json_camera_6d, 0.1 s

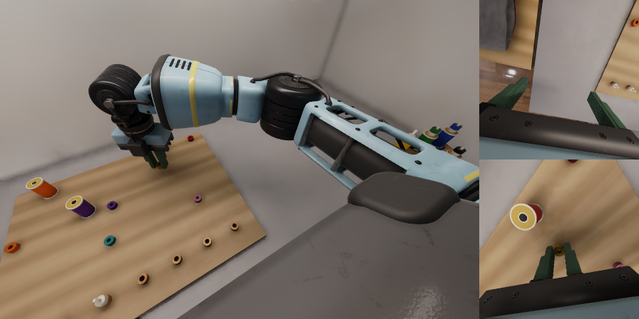R -217 10 483, 0 64 77, 100 4 -3, 19. L -545 267 91, 0 64 77, 87 -38 32, 110. Base. Head -30 50. Camera 422, 0 -64 -77
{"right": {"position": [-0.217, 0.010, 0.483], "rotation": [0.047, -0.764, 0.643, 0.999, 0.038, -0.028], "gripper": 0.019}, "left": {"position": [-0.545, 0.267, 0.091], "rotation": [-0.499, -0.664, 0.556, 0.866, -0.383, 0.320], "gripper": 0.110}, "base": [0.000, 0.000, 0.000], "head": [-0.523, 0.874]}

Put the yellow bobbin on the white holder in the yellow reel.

{"right": {"position": [-0.176, -0.003, 0.474], "rotation": [0.047, -0.763, 0.645, 0.999, 0.038, -0.029], "gripper": 0.000}, "left": {"position": [-0.545, 0.267, 0.091], "rotation": [-0.499, -0.665, 0.556, 0.866, -0.383, 0.321], "gripper": 0.110}, "base": [0.000, 0.000, 0.000], "head": [-0.522, 0.874]}
